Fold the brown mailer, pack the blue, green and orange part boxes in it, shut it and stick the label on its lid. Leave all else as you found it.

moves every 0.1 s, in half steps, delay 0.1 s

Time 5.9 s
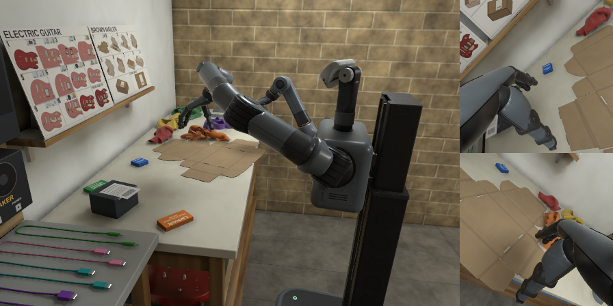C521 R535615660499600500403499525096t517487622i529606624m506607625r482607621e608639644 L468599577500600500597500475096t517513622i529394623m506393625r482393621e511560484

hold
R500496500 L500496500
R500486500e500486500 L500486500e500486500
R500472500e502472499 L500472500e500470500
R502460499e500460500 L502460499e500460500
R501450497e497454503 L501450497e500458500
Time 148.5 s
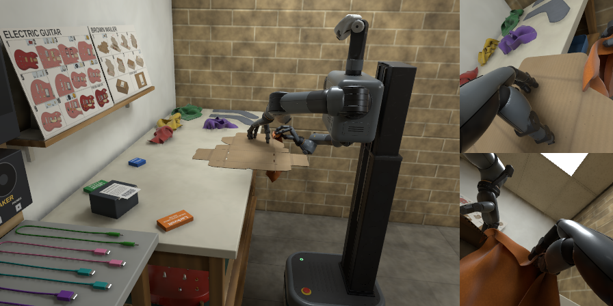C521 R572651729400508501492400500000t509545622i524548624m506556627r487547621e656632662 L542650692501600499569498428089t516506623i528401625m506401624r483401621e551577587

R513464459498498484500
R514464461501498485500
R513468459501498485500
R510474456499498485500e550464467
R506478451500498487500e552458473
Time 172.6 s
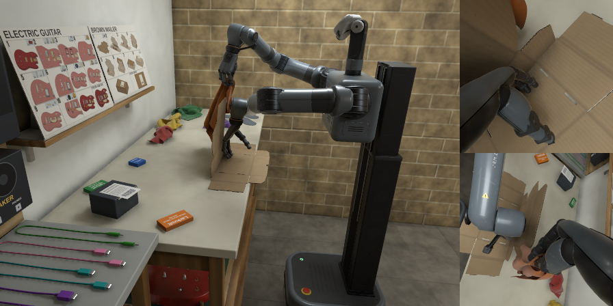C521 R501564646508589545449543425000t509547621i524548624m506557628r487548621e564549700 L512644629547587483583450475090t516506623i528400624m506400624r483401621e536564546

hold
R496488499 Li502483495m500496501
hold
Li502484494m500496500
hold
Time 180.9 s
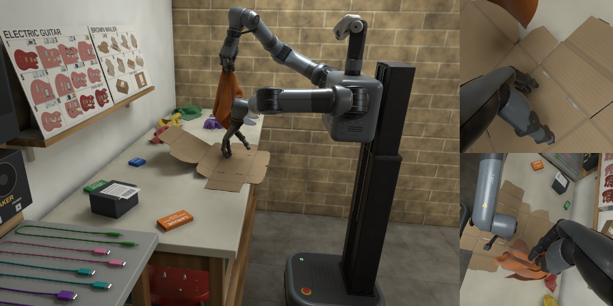C521 R502548645508589545449543425000t509550620i524548624m506559629r487549622e565537696 L511645629543589484585454474088t516506623i528402625m506400625r483401621e536564545

hold
hold
hold
hold
hold
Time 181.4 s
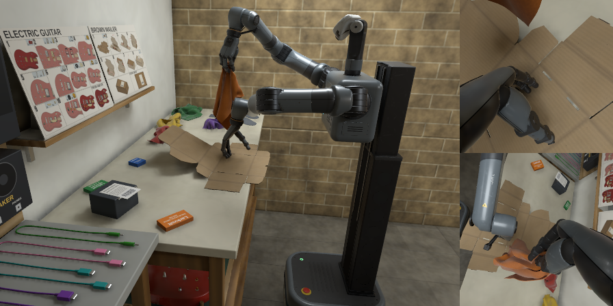C521 R502548645508589545449543425000t509550620i524548624m506559629r487549622e565537696 L511645629543589484585454474089t516506623i528401625m506401625r483401621e536564545

hold
hold
hold
hold
hold
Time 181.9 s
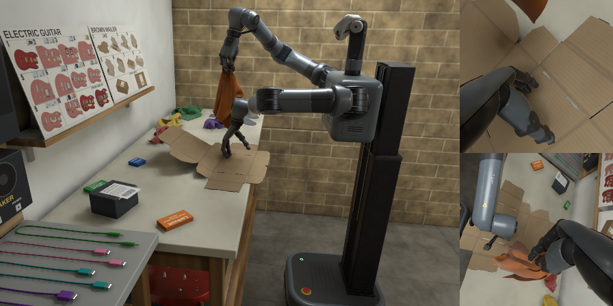C521 R502548645508589545449543425000t509550620i524548624m506559629r487549622e565537696 L511645629543589484585454474089t516506623i528401625m506401625r483401621e536564545

Lm500501500
hold
hold
hold
Lm500499500
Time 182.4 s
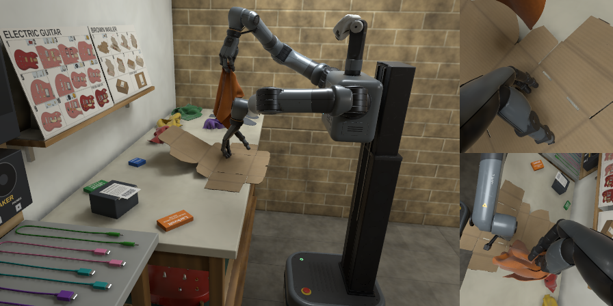C521 R502548645508589545449543425000t509550620i524548624m506559629r487549622e565537696 L511645629543589484585454474088t516506623i528401625m506401625r483401621e536564545

hold
hold
hold
hold
hold
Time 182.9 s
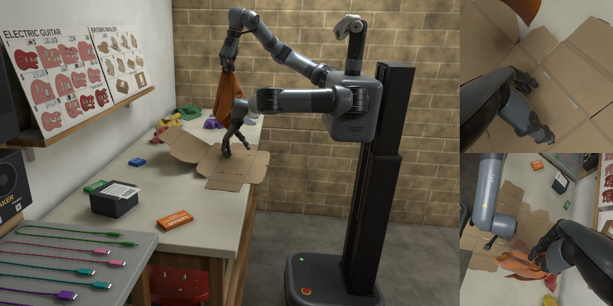C521 R502548645508589545449543425000t509550620i524548624m506559629r487549622e565537696 L511645629543589484585454474089t516506623i528401625m506401625r483401621e536564545

hold
hold
hold
hold
hold
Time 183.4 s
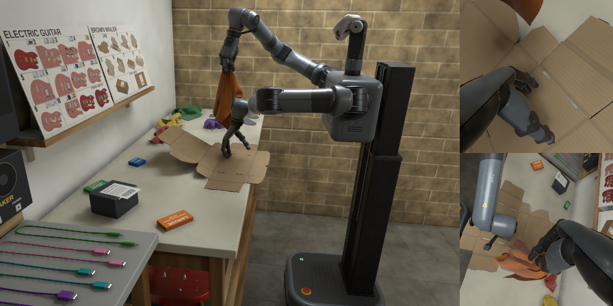C521 R502548645508589545449543425000t509550620i524548624m506559629r487549622e565537696 L511645629543589484585454474089t516506623i528401625m506401625r483401621e536564545

hold
hold
hold
hold
hold
hold
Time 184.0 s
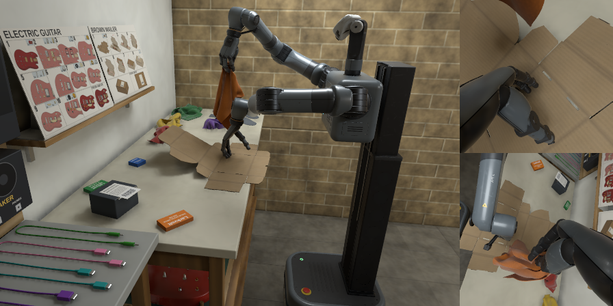C521 R502548645508589545449543425000t509550620i524548624m506559629r487549622e565537696 L511645629543589484585454474089t516506623i528401625m506401625r483401621e536564545

hold
Li500499501
hold
R498502505500502500500 L502498499i500499500
R486508533492510501500 L503470497i500498499
R472516563482518502500 L503438490i500499499
R468524582477524506500 L499438467501500502500i500500499
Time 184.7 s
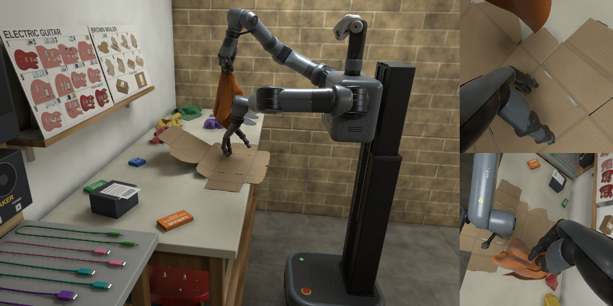C521 R499550652511592539444538426000t509550620i524548624m506559629r487549622e567539700 L511638628543589485585454474089t516506623i528400625m506400625r483401621e536561543

R468530584477526506500 L493458439502502506500
R467526580477524506500 L487474422503502508500e513474423
R463520575477524506500 L482484415502500506500e518478421
R461520574479524507500 L482488415504500505500e523486422
R459522574483524511500 L485490418504502505500e528486424
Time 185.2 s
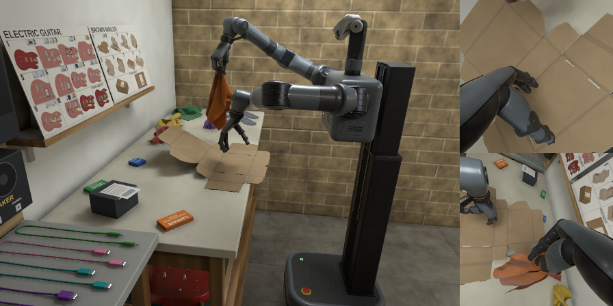C521 R489557673512598514425518436000t508550620i524548624m506559629r487549622e575546709 L508631608537592487588461472089t516506623i528401624m506400625r483401621e540555522

R453522570484524514500 L485488418502502506500
R448522563485524518500 L485488418503500508500
R444522556488522519500 L485488416503500508500
R440524553490522520500 L485488416502500506500
R440524551493522522500 L483490417502500506500
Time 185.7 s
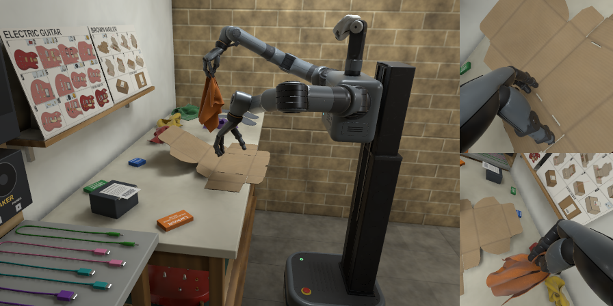C521 R474563691497600500412497453000t508550620i524548624m506559629r487549622e576552712 L503628585531595490590468470089t516506623i528401624m506400625r483401621e550552502

R440524551493524522500 L481490418503502508500e546486450
R440526551490524520500 L476494421503502508500
R439528549490522520500 L469502424503500508500
R440538539493522522500 L458514430503500508500
R440548528495522521500 L448520438503500509500
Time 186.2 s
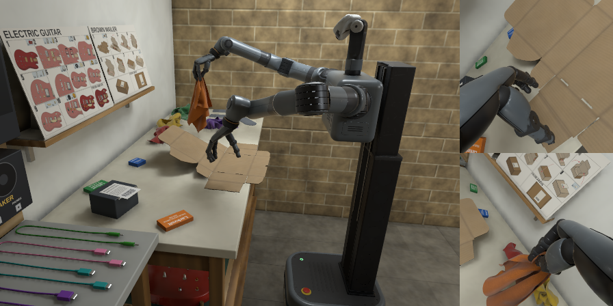C521 R456571704478597494406477475000t508550619i523547624m506559629r487549622e574558711 L495628563524597492592475469089t516506623i528401624m506400625r483401621e562551491

R441558519496522518500 L442526444503500509500
R446560511497520516500 L444528450503500509500
R467540501500512511500 L463518469
R489518498
R509524497501502502500e511504513 L500498500
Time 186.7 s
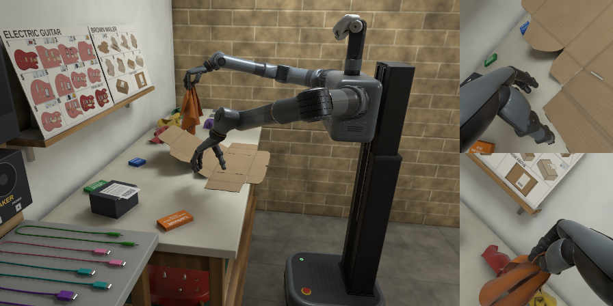C521 R445583708467594496406467488000t508550619i523547624m506559629r487549622e571564709 L483633553518598494593481468089t516506623i528401624m506400625r483401621e562554489

R522546496501502497500
R525558498501500496500
R524560496501500496500
R524562496501500496500
R524558496501500496500
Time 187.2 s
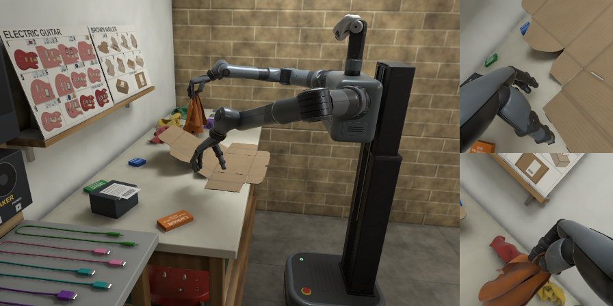C521 R451598707470595497405470489000t508550619i523547624m506559629r487549622e578569714 L483633553518598494593481468089t516506623i528401624m506400625r483401621e562554489

R528558494500500494500
R530558496500500494500
R530556496499500492500
R532554495501498491500
R534552494501498491500e523502511
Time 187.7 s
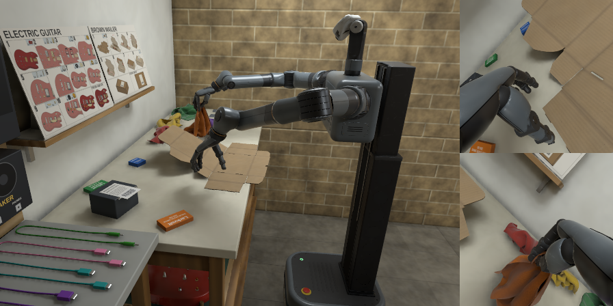C521 R459614706476597497404476488000t508550619i523547624m506559629r487549622e583573717 L483633553518598494593481468089t516506623i528401624m506400625r483401621e562554489

R536552493501500491500
R536552493501500491500
R537554495500500489500
R538552495500500489500
R540550492501500491500
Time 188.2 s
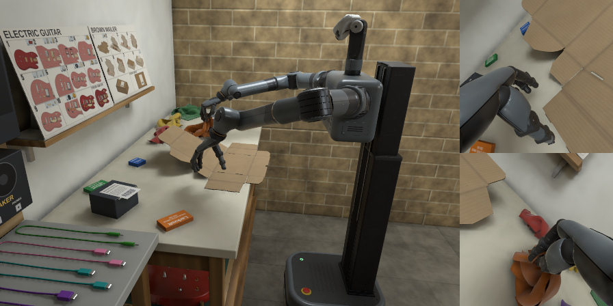C521 R470629704485599498402485488000t508550619i523547624m506559629r487549622e589574720 L483633553518598494593481468089t516506623i528401624m506400625r483401621e562554489

R540548492501500491500
R542546493500500489500
R544546493500500489500
R544546493502500489500
R544546493502500489500
